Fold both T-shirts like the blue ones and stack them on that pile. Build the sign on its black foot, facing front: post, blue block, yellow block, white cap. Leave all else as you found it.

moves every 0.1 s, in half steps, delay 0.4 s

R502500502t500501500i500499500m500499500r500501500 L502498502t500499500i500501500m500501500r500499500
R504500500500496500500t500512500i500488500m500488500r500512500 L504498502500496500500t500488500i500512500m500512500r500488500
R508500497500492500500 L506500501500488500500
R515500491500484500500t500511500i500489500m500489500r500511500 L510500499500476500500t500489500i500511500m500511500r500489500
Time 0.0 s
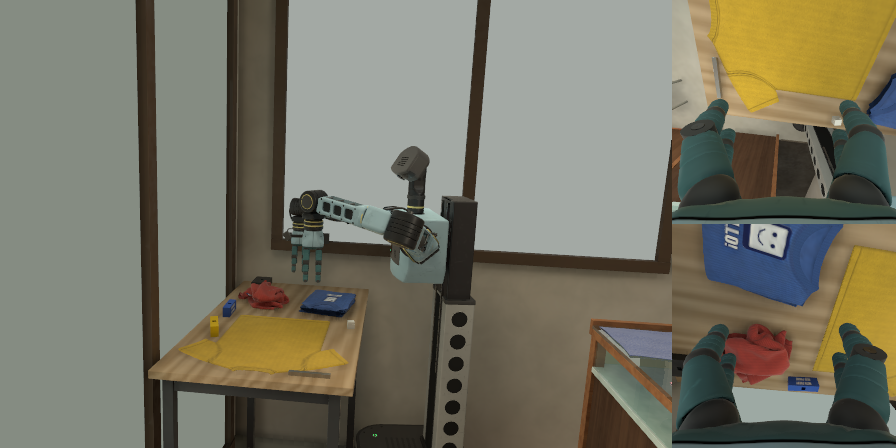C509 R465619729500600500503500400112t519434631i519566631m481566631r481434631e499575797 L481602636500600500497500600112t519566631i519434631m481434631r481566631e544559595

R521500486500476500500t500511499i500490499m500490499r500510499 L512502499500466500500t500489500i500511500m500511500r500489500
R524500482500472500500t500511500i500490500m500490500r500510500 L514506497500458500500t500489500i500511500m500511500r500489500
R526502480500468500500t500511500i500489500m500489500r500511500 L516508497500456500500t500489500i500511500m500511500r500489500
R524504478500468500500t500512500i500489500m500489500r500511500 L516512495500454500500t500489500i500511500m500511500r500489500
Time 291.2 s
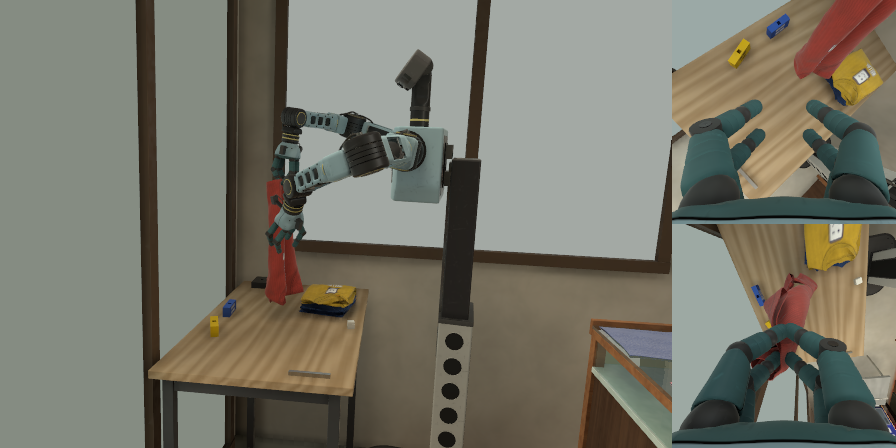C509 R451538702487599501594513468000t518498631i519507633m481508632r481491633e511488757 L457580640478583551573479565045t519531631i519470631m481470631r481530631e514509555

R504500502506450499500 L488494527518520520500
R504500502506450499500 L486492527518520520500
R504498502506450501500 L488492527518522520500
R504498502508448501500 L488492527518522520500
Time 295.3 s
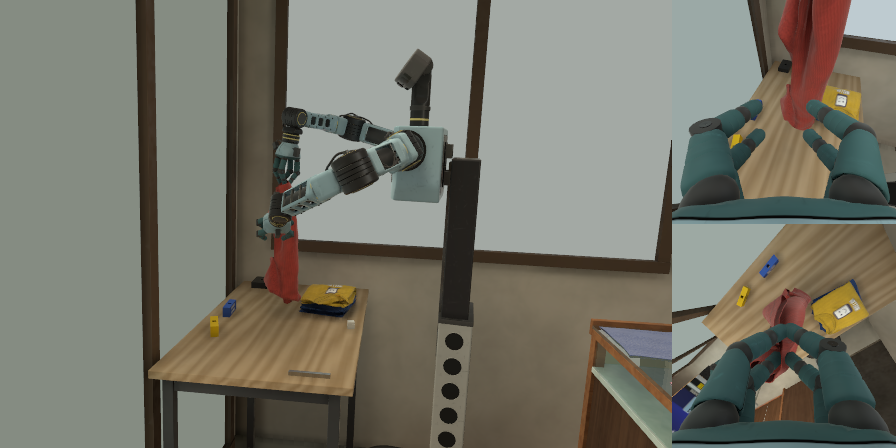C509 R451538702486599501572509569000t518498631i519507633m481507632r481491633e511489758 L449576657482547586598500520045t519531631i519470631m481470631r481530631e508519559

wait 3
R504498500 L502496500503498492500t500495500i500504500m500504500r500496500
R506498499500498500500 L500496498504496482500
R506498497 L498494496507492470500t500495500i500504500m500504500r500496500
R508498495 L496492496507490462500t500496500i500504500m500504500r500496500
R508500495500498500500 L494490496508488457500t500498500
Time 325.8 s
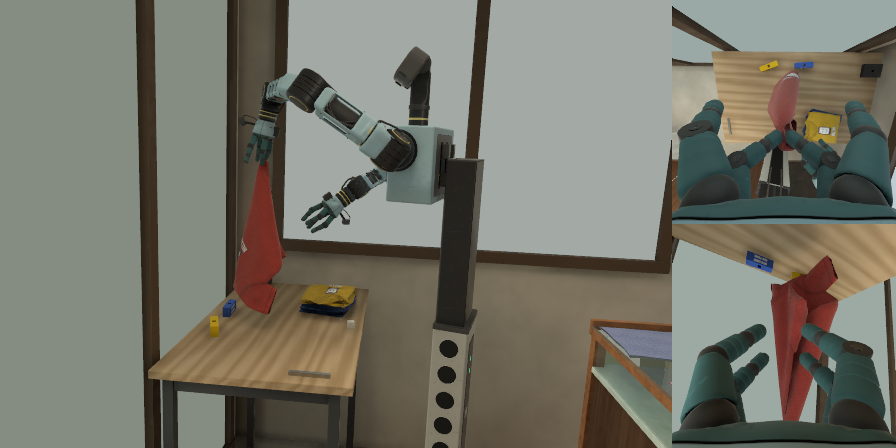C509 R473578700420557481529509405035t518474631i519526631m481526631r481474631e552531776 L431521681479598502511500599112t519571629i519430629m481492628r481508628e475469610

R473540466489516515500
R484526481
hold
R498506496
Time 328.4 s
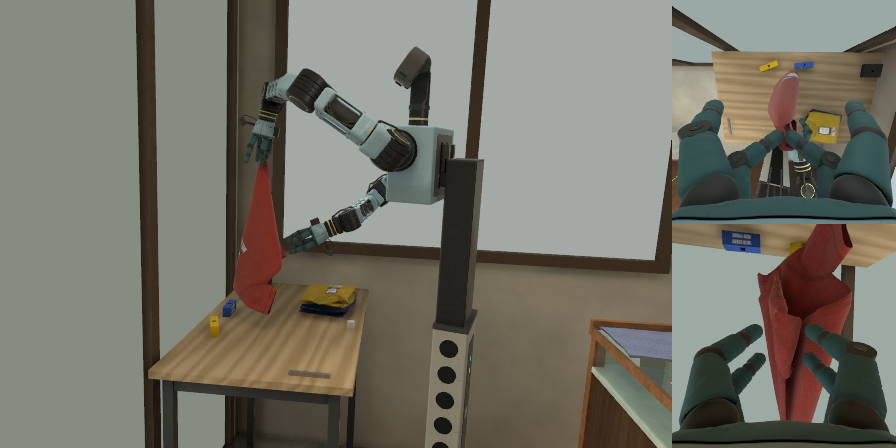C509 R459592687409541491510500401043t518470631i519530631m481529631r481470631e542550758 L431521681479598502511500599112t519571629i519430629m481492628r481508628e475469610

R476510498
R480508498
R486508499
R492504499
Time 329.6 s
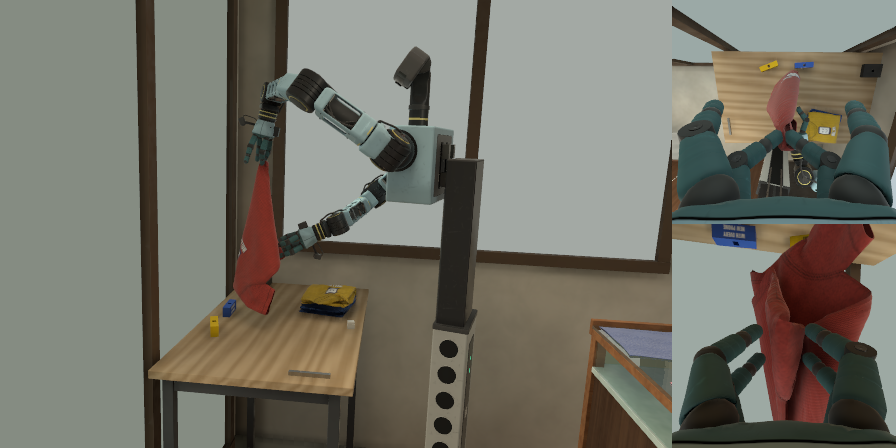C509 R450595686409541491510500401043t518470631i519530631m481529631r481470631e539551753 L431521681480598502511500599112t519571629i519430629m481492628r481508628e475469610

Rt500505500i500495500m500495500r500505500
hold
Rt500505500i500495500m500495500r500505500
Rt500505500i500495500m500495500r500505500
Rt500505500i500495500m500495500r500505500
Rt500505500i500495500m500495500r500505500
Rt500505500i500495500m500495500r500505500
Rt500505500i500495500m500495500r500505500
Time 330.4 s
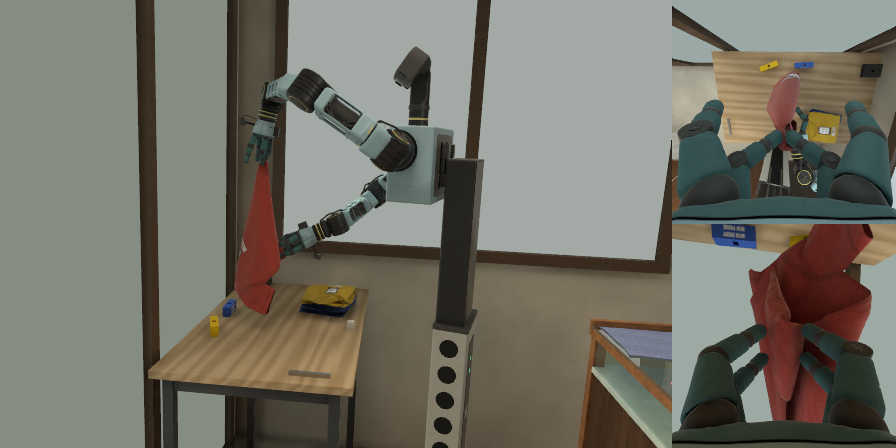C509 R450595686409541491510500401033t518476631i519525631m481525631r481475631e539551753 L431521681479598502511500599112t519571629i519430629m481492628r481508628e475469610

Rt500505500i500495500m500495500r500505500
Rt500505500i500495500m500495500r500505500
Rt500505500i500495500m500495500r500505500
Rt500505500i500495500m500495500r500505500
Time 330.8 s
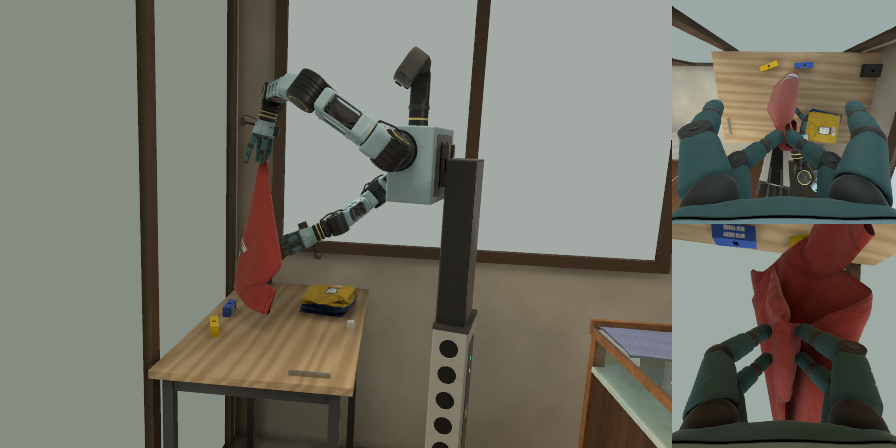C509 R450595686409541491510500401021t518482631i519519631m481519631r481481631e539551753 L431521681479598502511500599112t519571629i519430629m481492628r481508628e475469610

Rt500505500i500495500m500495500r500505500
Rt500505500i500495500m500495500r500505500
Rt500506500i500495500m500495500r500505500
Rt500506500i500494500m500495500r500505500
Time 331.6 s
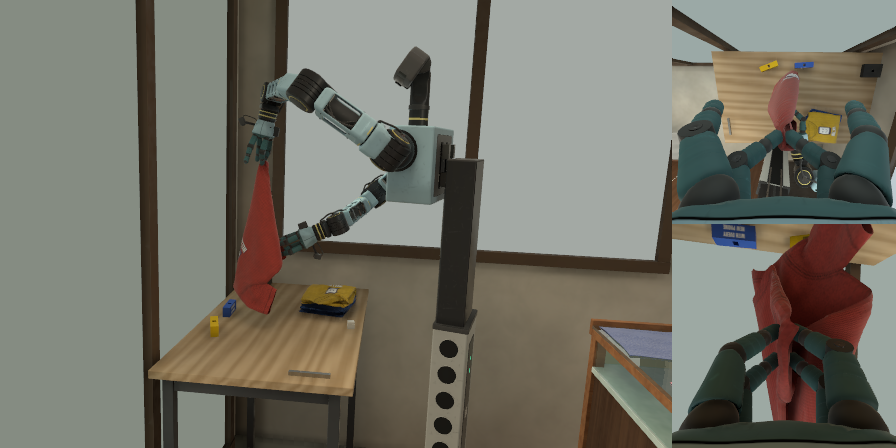C509 R450595686409541491510500401002t518492632i519510632m481509632r481490632e539551753 L431521681479598502511500599112t519571629i519430629m481492628r481508628e475469610

Rt500522489i500469483m500471482r500529482
Rt500529481i500459471m500461469r500539469
R504498500
hold
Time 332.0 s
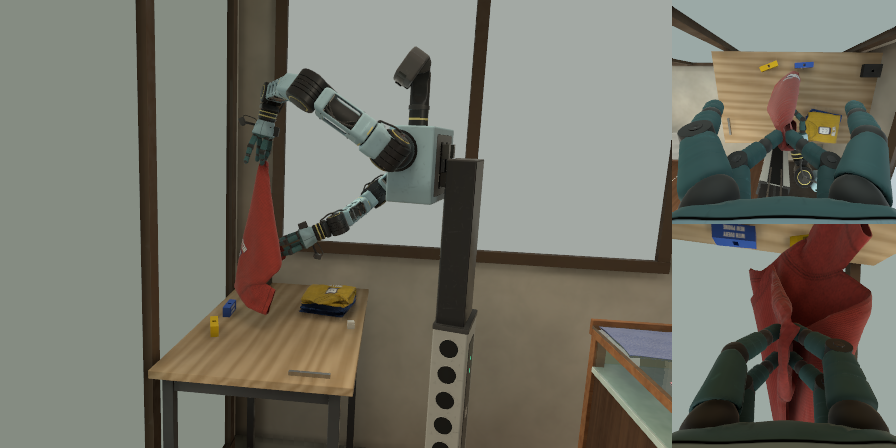C509 R450595686409541491510500401001t518493632i519511632m481509633r481491633e539551753 L431521681479598502511500599112t519571629i519430629m481492628r481508628e475469610

Rm500462470
R504498500
R504496500
hold
R504496500
hold
R504498498
hold
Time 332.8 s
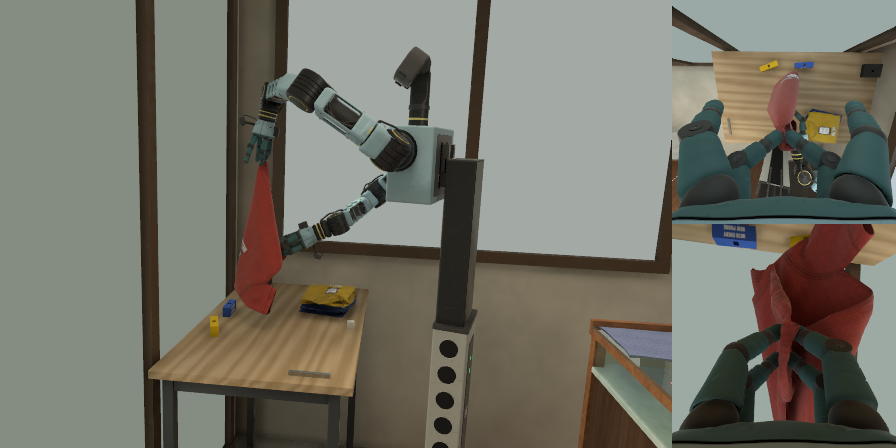C509 R450595686409541491510500401000t518494632i519510632m481508632r481492632e539551754 L431521681479598502511500599112t519571629i519430629m481492628r481508628e475469610

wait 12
B497501503
B488506514
B475513529
B461520544
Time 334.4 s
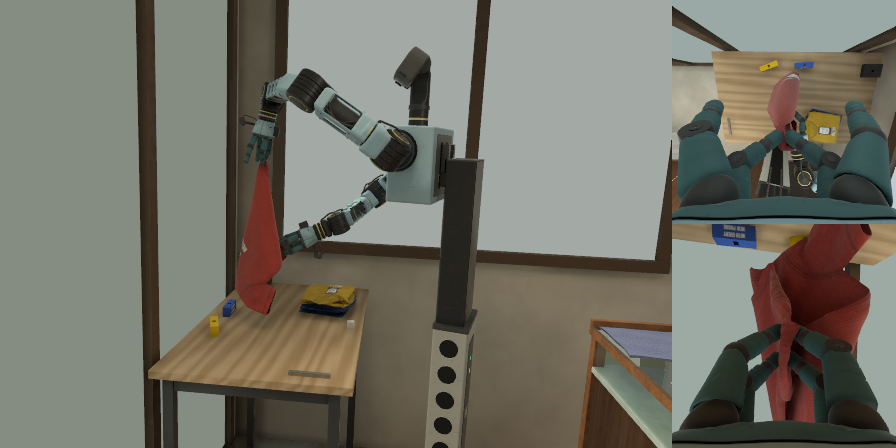C509 R450595686409541491510500401000t518494632i519510632m481508632r481492632e539551754 L431521681479598502511500599112t519571629i519430629m481492628r481508628e475469610

R511494485502502502500 B452524554
R509494485r500538471 B447525558
B449524557
R499500508 B455522550
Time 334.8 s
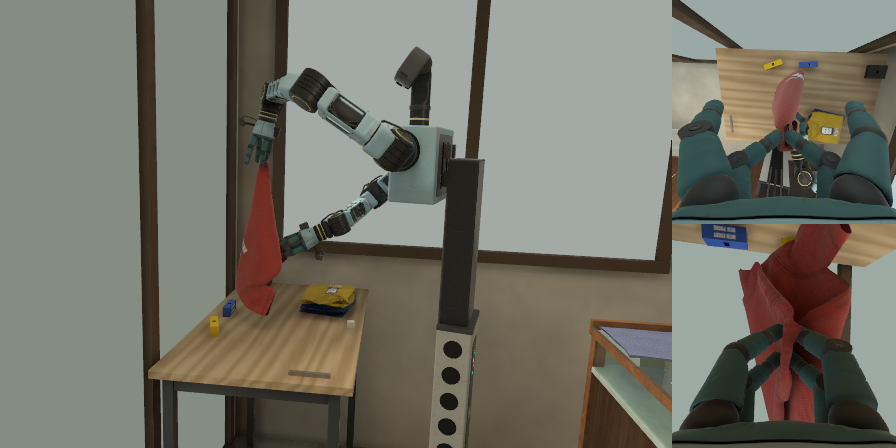C509 R453595676410541485516499401000t518494632i519510632m481508632r481492632e539551743 L434521670480598500506501600112t519571629i519430629m481492628r481508628e486468595

B466517539
B479510524
hold
hold
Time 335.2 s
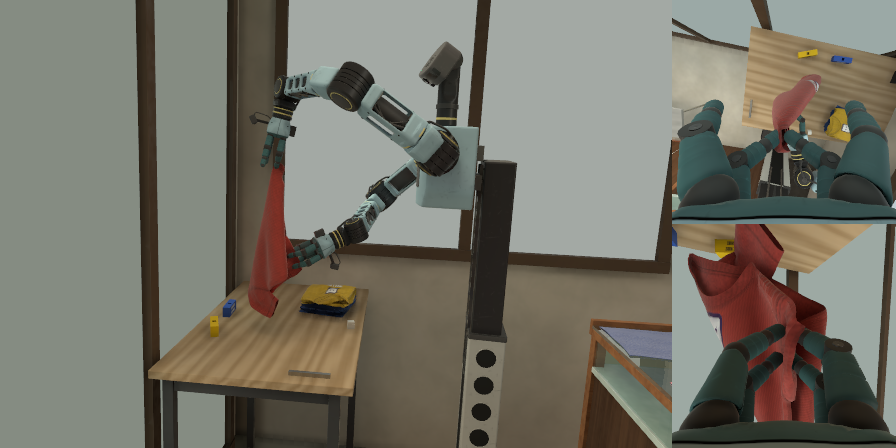C509 R470594635413541472531501405000t518494632i519510632m481508632r481492632e541551720 L453520625479598499489499599112t519571629i519430629m481492628r481508628e513469566

hold
hold
hold
hold
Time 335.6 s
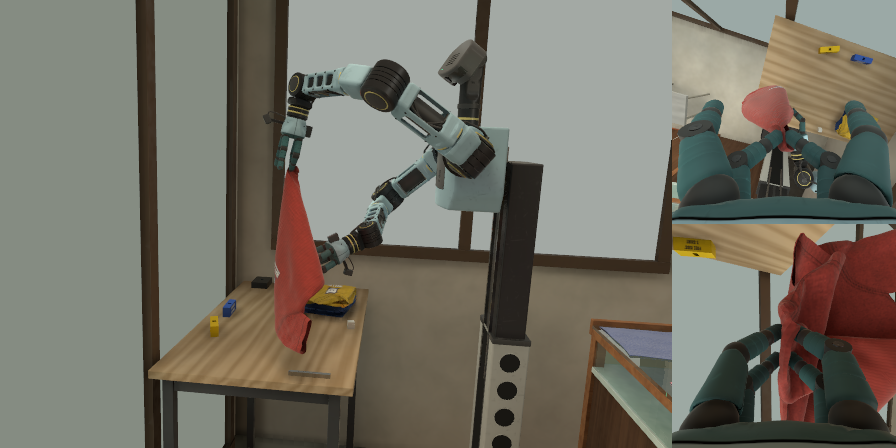C509 R477594624415541467537500407000t518494632i519510632m481508633r481492632e543551714 L460520614479598497483500599112t519571629i519430629m481492628r481508628e521469560

hold
hold
hold
hold
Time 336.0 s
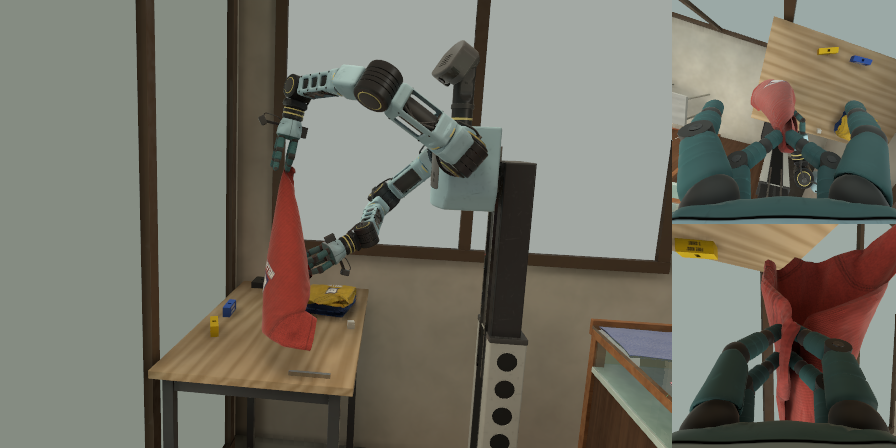C509 R475595625415541467537500407000t518494632i519510632m481508633r481492632e542551714 L458521615480598497483500599112t519571629i519430629m481492628r481508628e521468559

hold
hold
hold
hold
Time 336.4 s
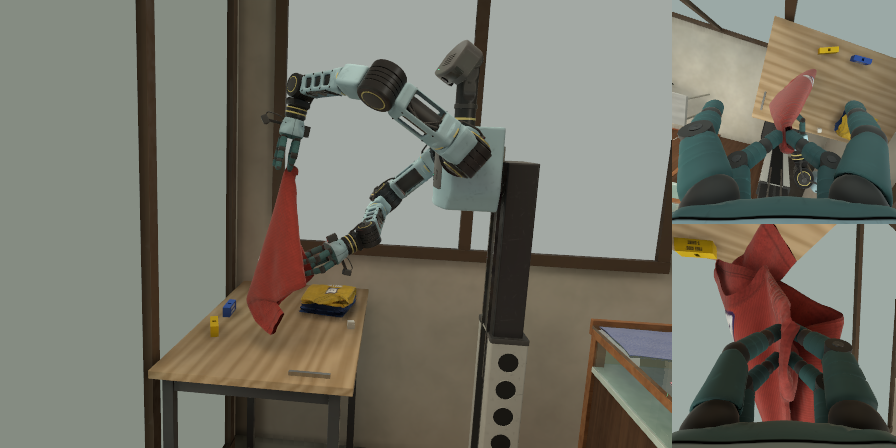C509 R476595625415541467537500407000t518494632i519510632m481508633r481492632e542551714 L458521615480598497483500599112t519571629i519430629m481492628r481508628e521469559

hold
hold
hold
R505496508502498498500 L506500497498506500500
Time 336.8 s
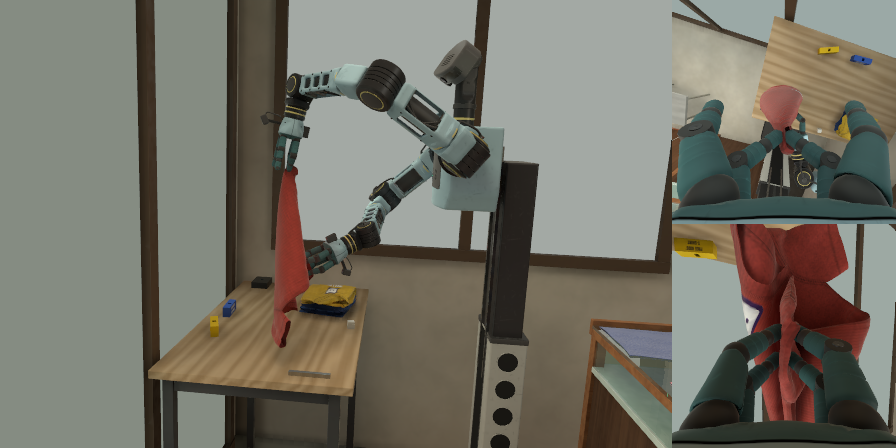C509 R476595625415541467537500407000t518494632i519510632m481508633r481492632e543551714 L459521615480598497483500599112t519571629i519430629m481492628r481508628e521469559

R509494515504494496500 L513500491498514500500
R512492527509490493500 L517502485496524500500
R515488535511488491500 L520504482494532499500
R517484542511486491500 L522506480494536499500
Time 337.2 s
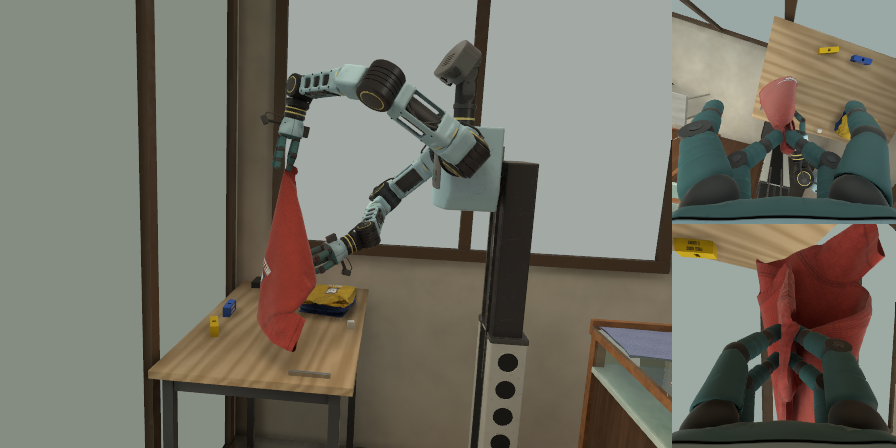C509 R476595625415541467537500407000t518494632i519510632m481508633r481492632e542551714 L458521615480598497483500599112t519571629i519430629m481492628r481508628e521469559

R519482542511484489500 L522506480492538499500
R516480544513484489500 L524508480492538499500
R519478542513484489500 L524508478492540499500
R519478542513484489500 L524510478492540499500
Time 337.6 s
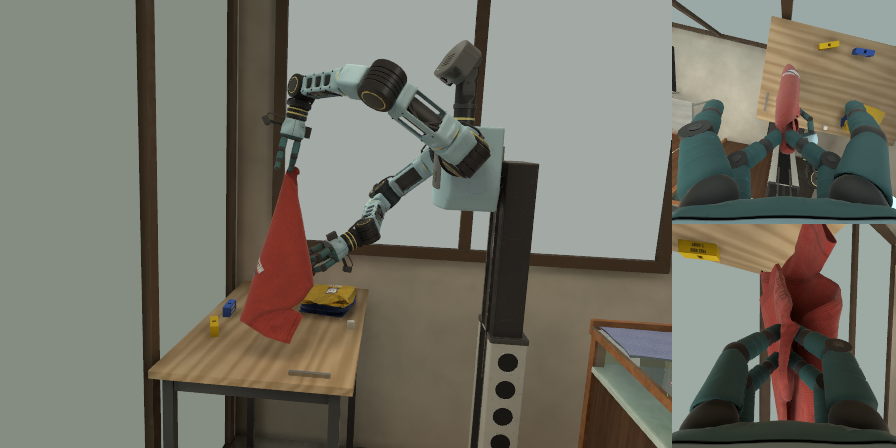C509 R477594629418545464541503409000t518494632i519510632m481508633r481492632e542547720 L460521613479598497496502600112t519571629i519430629m481492628r481508628e522469555

R519476540513484489500 L524510478494540499500
R517474540513484489500 L524512480494540499500
R517472540513484489500 L522512482492540499500
R517470540515484487500 L522512482492540497500
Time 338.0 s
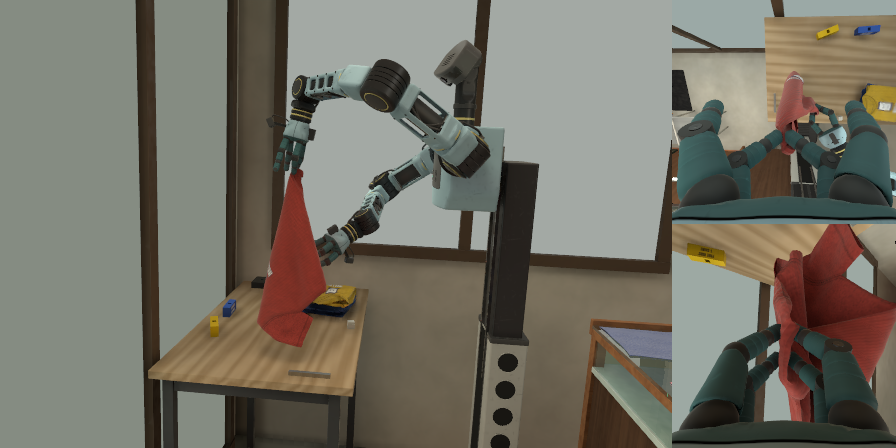C509 R480591635424552461549506413000t518494632i519510632m481508633r481492632e543540728 L464523610479598497516506598112t519571629i519430629m481492628r481508628e523470550

R519470540517482487500 L522512482492540497500
R519466540519482488500 L521514484494540497500e508506479
R521464540521480488500 L522516482494540497500
R521460540521480486500e500418524 L521518484494540497500
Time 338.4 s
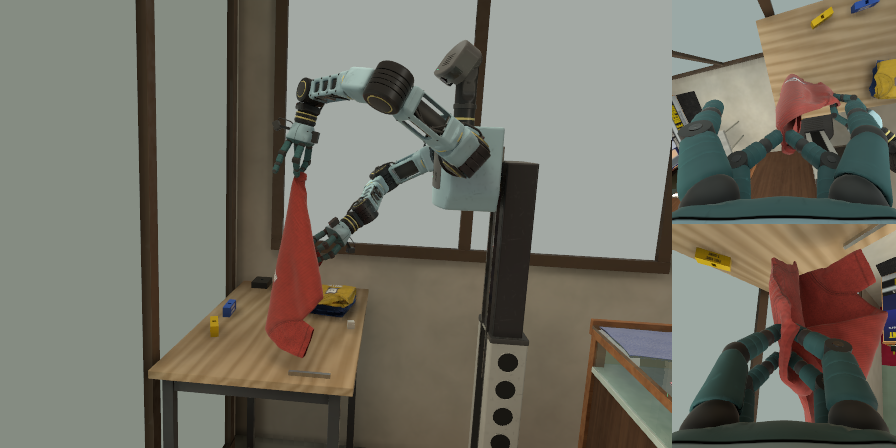C509 R482587642431559459556509418000t518494632i519510632m481508633r481492632e543531735 L467525607479598498537510592112t519571629i519430629m481492628r481508628e524472545

R521458540523480486500 L521520484494540497500
R519454538523480486500 L521520484494538497500
R519452538523480486500 L521522484494538497500
R517450536523480486500t500528482 L523522486494540497500
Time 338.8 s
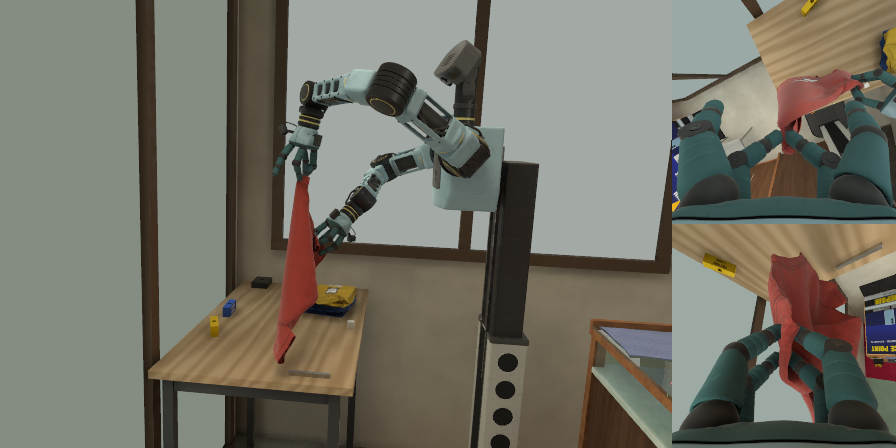C509 R485583648439567459565513425000t518494632i519510632m481508633r481492632e544521740 L470527604480598500556512582112t519571629i519430629m481492628r481508628e526473541

R517448532523480488500 L523522486494540497500
R518446526523480488500 L523522488494540497500
R516444521523478488500 L523520488494540497500
R514442519525478486500 L525520488494540497500
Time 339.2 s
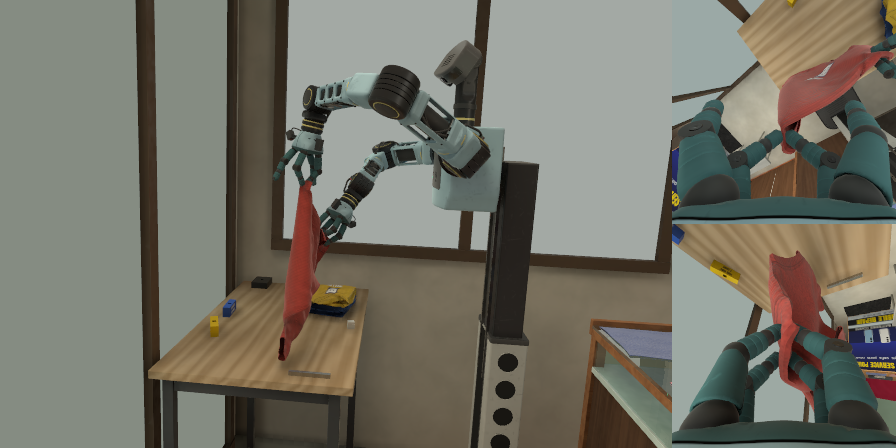C509 R488576654448576461573517434000t518494632i519510632m481508632r481492632e545509743 L472530602481598501572513568112t519571629i519430629m481492628r481508628e527475537

R513440515527476486500 L525520488494540497500
R513438513529476488500 L527522490494540497500
R513434511529476488500 L527522490492540499500
R513432511529476488500e488448477 L529522490492540499500e505506490
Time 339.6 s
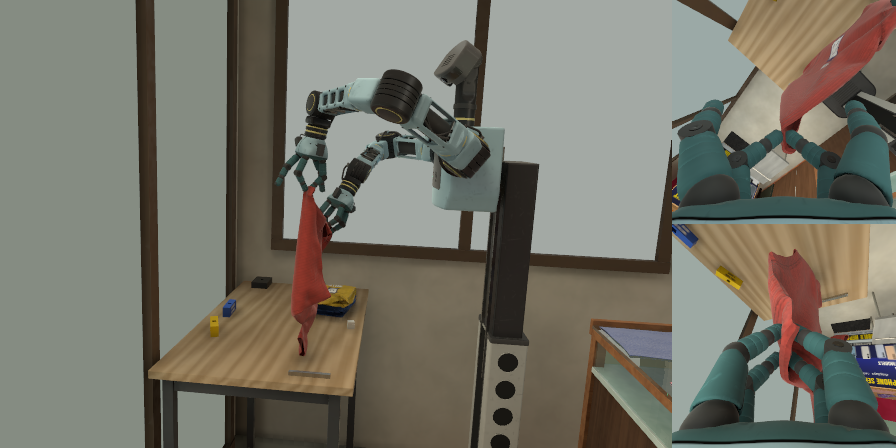C509 R490568658457584466581519445000t519494632i519510632m481508632r481492632e546500743 L476534600482598502585514551112t519571629i519430629m481492628r481508628e528478534

R513430509529476488500 L529520492492538499500
R511426509529476488500 L531520493494538497500
R511424507529476488500 L531520495494538497500
R510426505527478488500 L529520494494538497500
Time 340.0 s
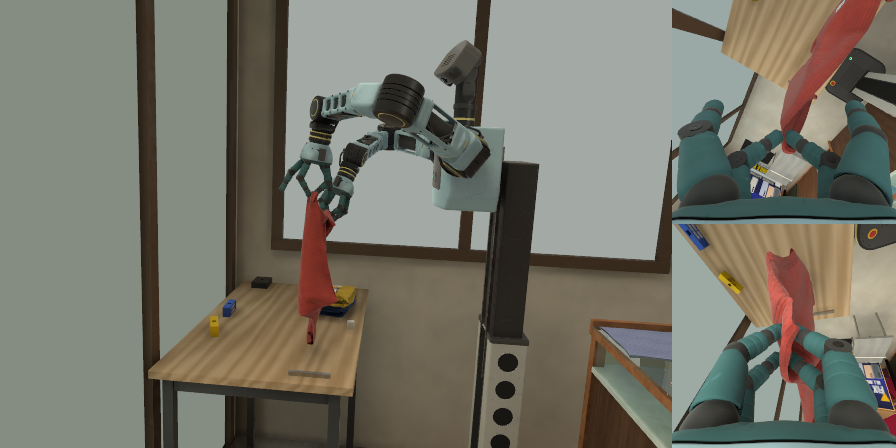C509 R492559661466590474588521458000t519495632i519510632m481508632r481492632e545493741 L479537598484599502594515531112t519571629i519430629m481492628r481508628e529480531

R510430501525480490500 L527518494494534497500
R508442501521484492500 L522516496494528497500
R508454499517486493500 L520512498496522500500
R506470501 L514506499498514500500
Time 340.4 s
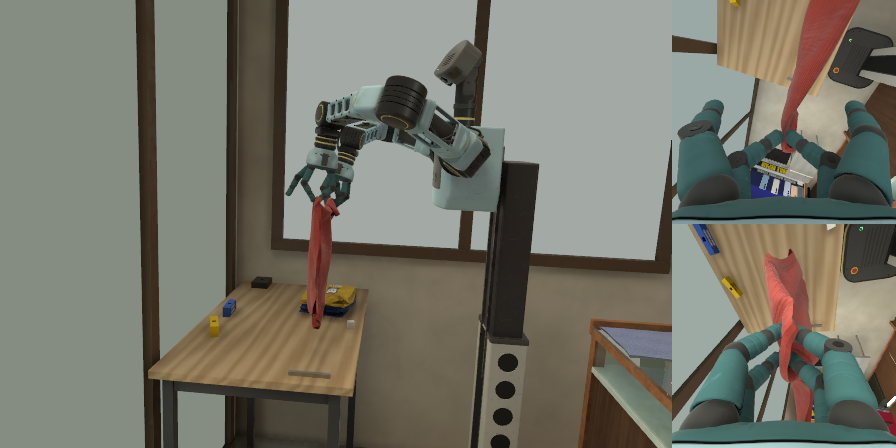C509 R494548662474595485594521473000t519495632i519510632m481508632r481492632e544486737 L484541597485599502598515510112t519571629i519430629m481492628r481508628e530481529

hold
hold
R502496500502500500500
hold
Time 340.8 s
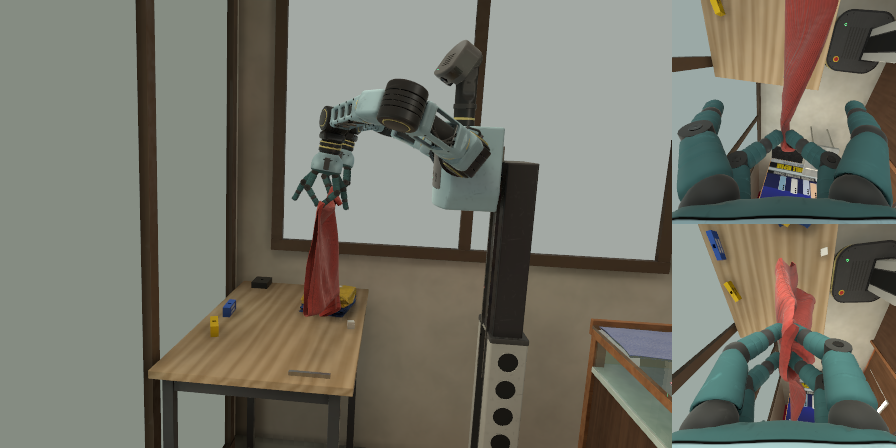C509 R495539663479598493597520484000t519495632i519510632m481508632r481492632e542482734 L487543597486599501599514495112t519571629i519430629m481492628r481508628e530482528

R502498500
hold
hold
L504500502
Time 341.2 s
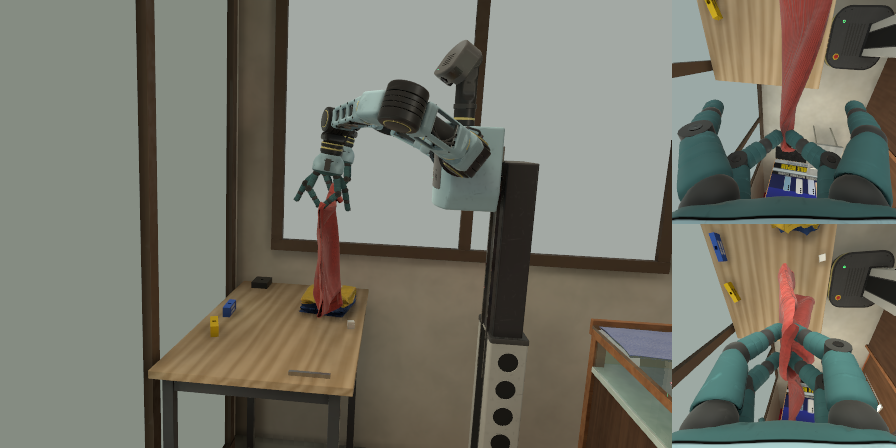C509 R495538663480598495597519485000t519495632i519510632m481508632r481492632e542481733 L487543597486599502599514493112t519571629i519430629m481492628r481508628e530482528

hold
hold
L502498502
hold
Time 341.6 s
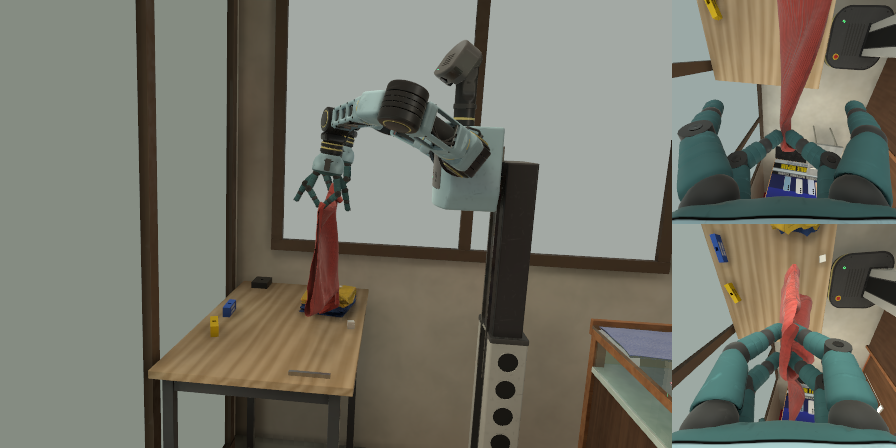C509 R495538663480598495597519485000t519495632i519510632m481508632r481492632e542481733 L487543596486599502599514493112t519571629i519430629m481492628r481508628e530482528

hold
hold
hold
hold
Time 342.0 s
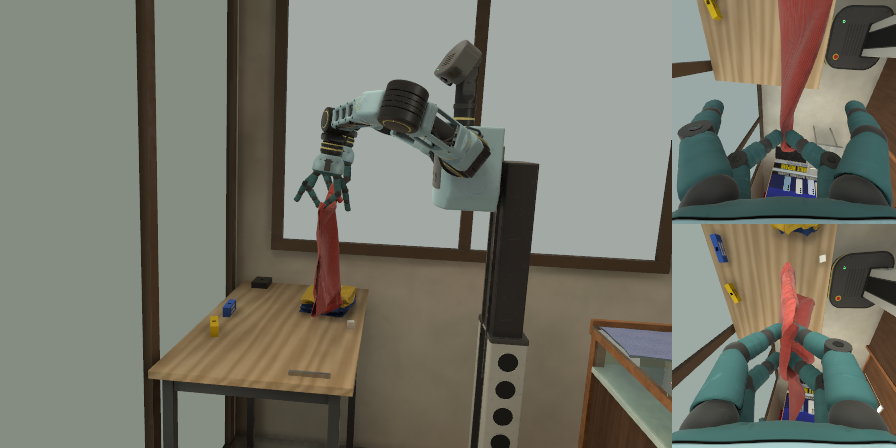C509 R495538663480598495597519485000t519495632i519510632m481508632r481492632e542481733 L487544597486599502599514493112t519571629i519430629m481492628r481508628e530482528

hold
hold
hold
hold
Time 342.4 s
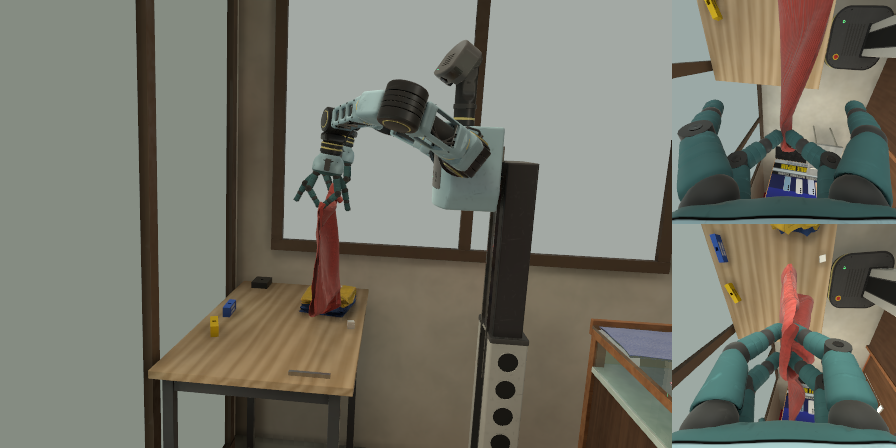C509 R495538663480598495597519485000t519495632i519510632m481508632r481492632e542481733 L487544597486599502599514493112t519571629i519430629m481492628r481508628e530482528

hold
hold
hold
hold
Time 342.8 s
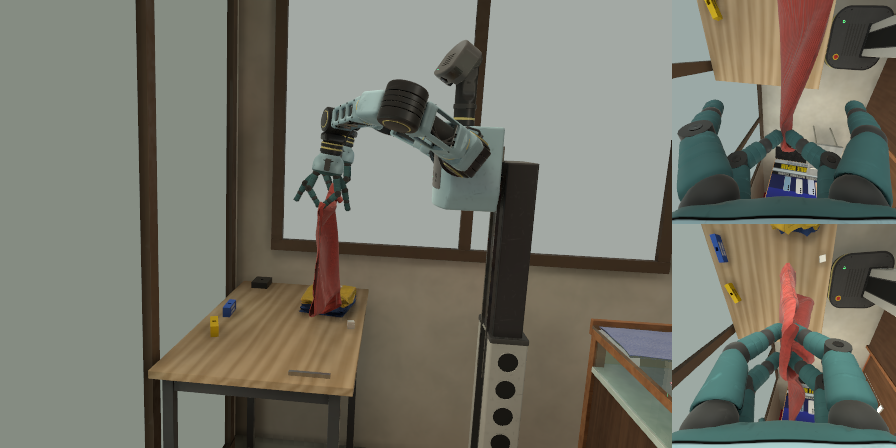C509 R495538663480598495597519485000t519495632i519510632m481508632r481492632e542481733 L487544597486599502599514493112t519571629i519430629m481492628r481508628e530482528

hold
hold
hold
hold
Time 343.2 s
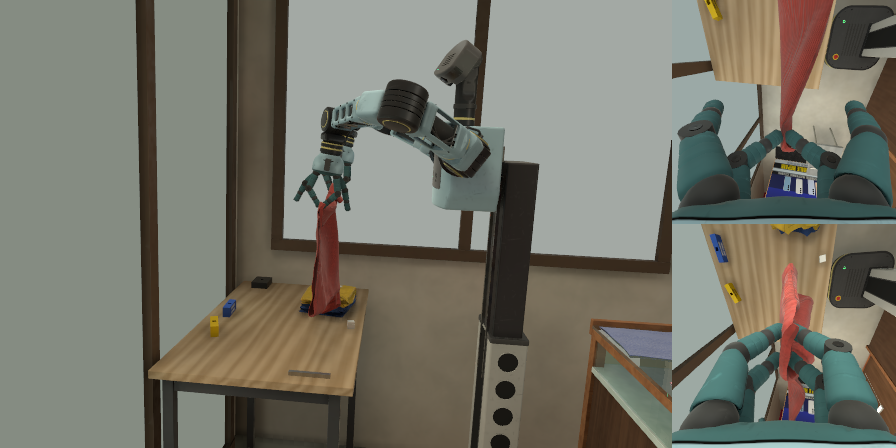C509 R495538663480598495597519485000t519495632i519510632m481508632r481492632e542481733 L487544597486599502599514493112t519571629i519430629m481492628r481508628e530482528

hold
hold
hold
R504496502502500500500 L504504498
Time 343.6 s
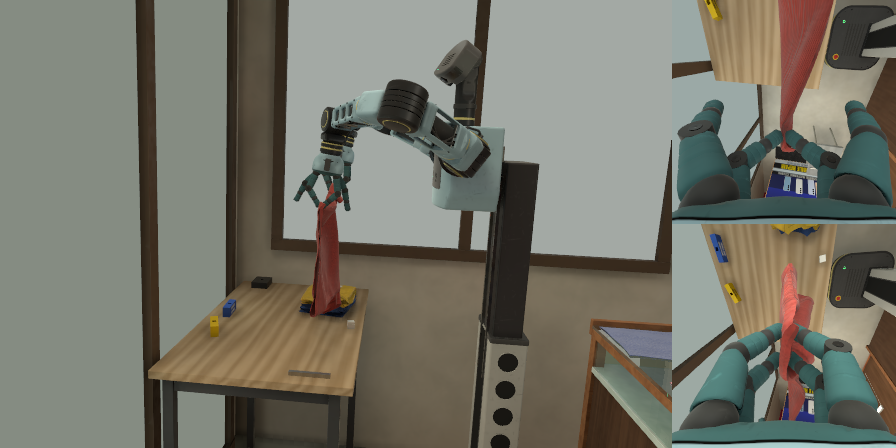C509 R495538663480598495597519485000t519495632i519510632m481508632r481492632e542481733 L487544597486599502599514493112t519571629i519430629m481492628r481508628e530482528

R506492503506500499500 L506512497
R510486503510500499500 L508520495
R512482503514500499500e496476480 L510526495
R514478503518502500500 L513528493
R514478503518502498500 L513530493
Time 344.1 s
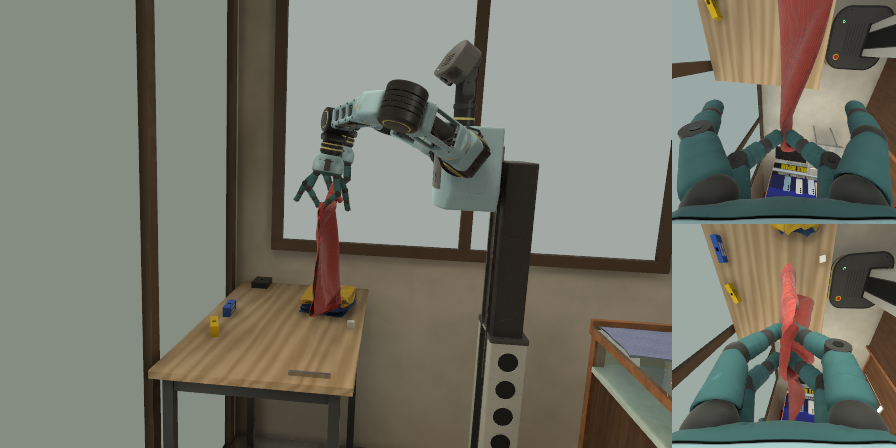C509 R495538663480598496597519485000t519495632i519510632m481508632r481492632e542481733 L487544597486599502599514493112t519571629i519430629m481492628r481508628e530482528

R512482503516502497500 L513526493
R510486503 L510520495
R508492503506500499500
R506494503504500500500
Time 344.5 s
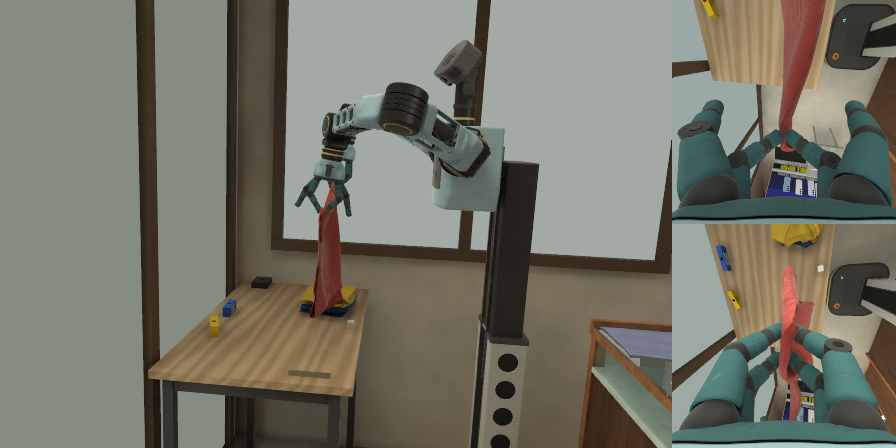C509 R496535664481598504597520486000t519495632i519510632m481508632r481492632e541477730 L488548596486599502599514493112t519571629i519430629m481492628r481508628e530484527

hold
R504498502
hold
L502500500
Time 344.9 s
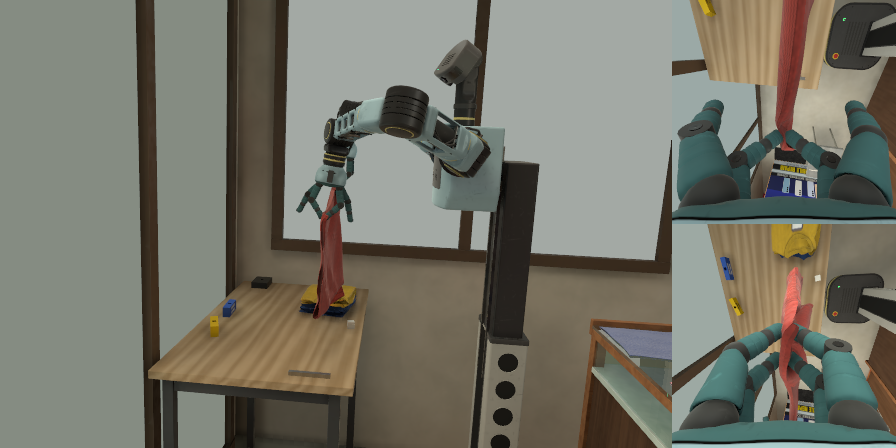C509 R497533664481598509597520487000t519495632i519510632m481508632r481492632e541476728 L489551595486599502599514493112t519571629i519430629m481492628r481508628e531485526

hold
hold
hold
L502500502
